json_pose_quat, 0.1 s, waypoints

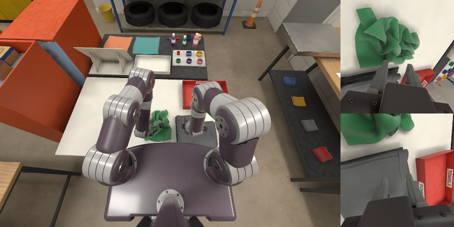R 360 -103 172, 50 12 -86, 86 2 50, 38. L 346 118 173, 49 -11 -86, 87 8 49, 38. Base. Head 0 63. Camera 5 0 1022, 45 0 -89, 0 -100 0
{"right": {"position": [0.360, -0.103, 0.172], "rotation": [0.144, 0.664, 0.699, 0.222], "gripper": 0.038}, "left": {"position": [0.346, 0.118, 0.173], "rotation": [0.224, 0.666, 0.699, 0.134], "gripper": 0.038}, "base": [0.000, 0.000, 0.000], "head": [0.000, 1.099]}

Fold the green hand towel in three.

{"right": {"position": [0.360, -0.102, 0.172], "rotation": [0.143, 0.665, 0.699, 0.223]}, "left": {"position": [0.347, 0.119, 0.173]}, "base": [0.061, 0.087, 0.003], "head": [0.009, 1.098]}
